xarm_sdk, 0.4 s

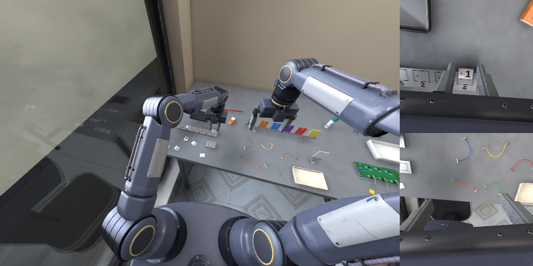R 428 -221 1021, 0 0 -100, 0 -100 0, 110. L 579 -28 827, 0 0 -100, -19 -98 0, 33. Camera 49 6 1428, 62 6 -78, 10 -100 0
right.set_servo_cartesian([427.5, -221.0, 1021.2, -180.0, 0.1, 0.0])
right.set_gripper_position(850)
left.set_servo_cartesian([578.7, -27.8, 826.8, -179.9, 0.3, -11.0])
left.set_gripper_position(253)

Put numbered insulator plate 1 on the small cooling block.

left.set_servo_cartesian([578.6, -28.4, 820.6, -179.9, 0.3, -11.0])
